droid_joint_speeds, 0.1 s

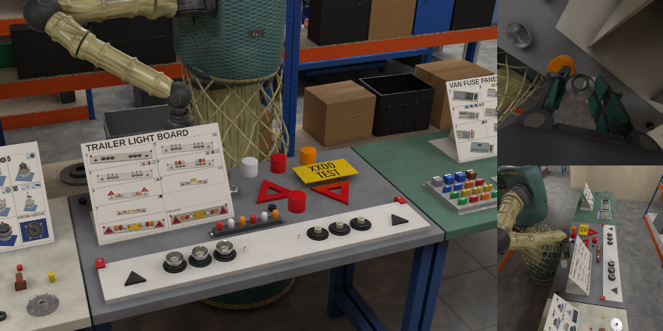R joints 113 75 34 135 -112 -62 43, 451 -366 105, 0 -1 -100, 34 -94 1, 44. Torso joints 813. Base. Camera 2150 -791 1058, -81 32 -49, 36 93 1

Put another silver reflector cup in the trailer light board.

[-0.24, -0.72, 0.13, 0.10, -0.15, 0.20, 0.31, 0.69, 0.004, 0.000, 0.000, 0.00]
